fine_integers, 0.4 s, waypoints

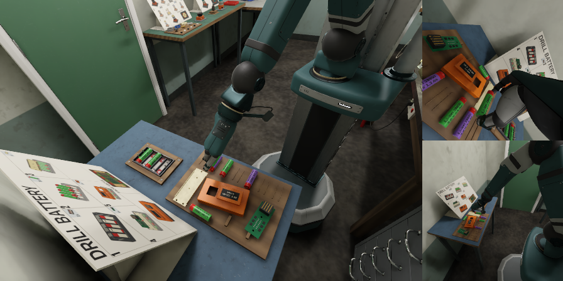R 586 -63 93, 5 -29 -96, 96 27 -3, 40, tips 15 9 125, 16 83 126, 6 44 66. Base. Camera 793 204 522, -42 -55 -72, -73 67 -8
58589,-6330,9327,17540,23196,-3017,3958,1515,877,12456,1556,8320,12564,619,4350,6638,0,0,0

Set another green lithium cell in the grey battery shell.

65423,-15807,8416,17056,22744,-4433,2508,1615,2561,12341,1665,6696,12434,619,4350,6337,-1,0,0
